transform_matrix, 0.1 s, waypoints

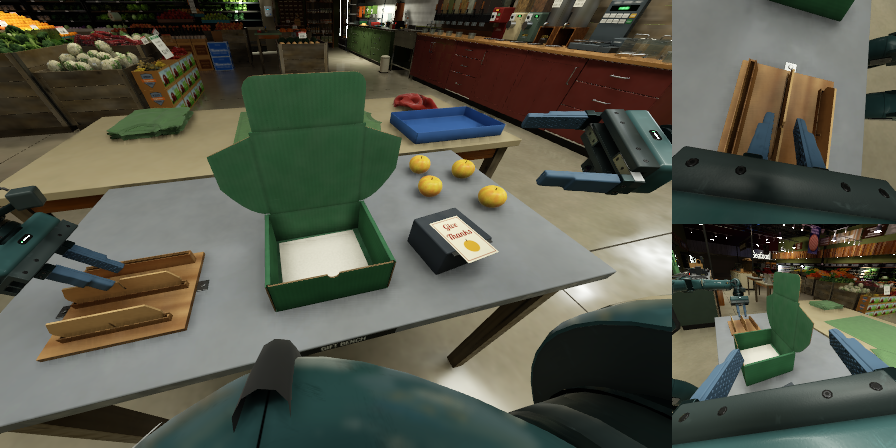R 348 -376 274, 46 88 -7, 86 -43 29, 110. L 417 320 82, 0 -57 -82, -100 -1 0, 26. Base. Head -13 43. Camera 110 -18 415, 71 -16 -69, -22 -98 0
right matrix: -0.227 0.857 0.462 0.348 0.194 -0.425 0.884 -0.376 0.955 0.290 -0.070 0.274; gripper: 0.110
left matrix: 0.007 -1.000 0.001 0.417 -0.820 -0.006 -0.573 0.320 0.573 0.003 -0.820 0.082; gripper: 0.026
base: 0.000 0.000 0.000
head: -0.223 0.755

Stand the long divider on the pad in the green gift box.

right matrix: -0.227 0.857 0.462 0.348 0.194 -0.425 0.884 -0.376 0.954 0.290 -0.070 0.274
left matrix: 0.005 -1.000 0.007 0.417 -0.821 -0.008 -0.571 0.308 0.571 -0.003 -0.821 0.065
base: -0.001 0.000 0.000
head: -0.224 0.748
